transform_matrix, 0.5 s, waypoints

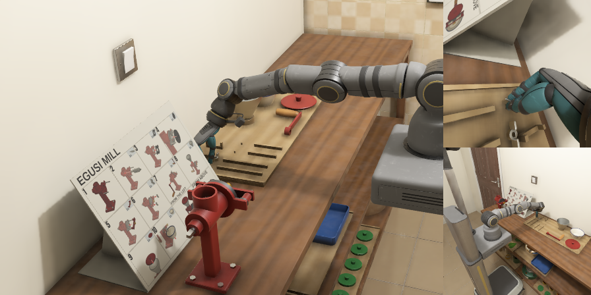R 680 34 33, -6 2 -100, 73 68 -4, 4, tips 12 29 106, 17 44 106, 3 48 105. Base. Camera -59 1409 909, 39 -79 -47, -91 -41 -8
matrix: -0.680 0.731 -0.065 0.680 0.731 0.682 0.017 0.034 0.057 -0.035 -0.998 0.033; gripper: 0.004; thumb: 0.012 0.029 0.106; index: 0.017 0.044 0.106; middle: 0.003 0.048 0.105
base: 0.000 0.000 0.000

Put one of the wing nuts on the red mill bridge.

matrix: -0.751 0.660 -0.022 0.679 0.660 0.752 0.012 0.033 0.024 -0.006 -1.000 0.031; gripper: 0.022; thumb: 0.013 0.022 0.105; index: 0.018 0.057 0.105; middle: 0.003 0.057 0.106
base: 0.000 0.000 -0.001
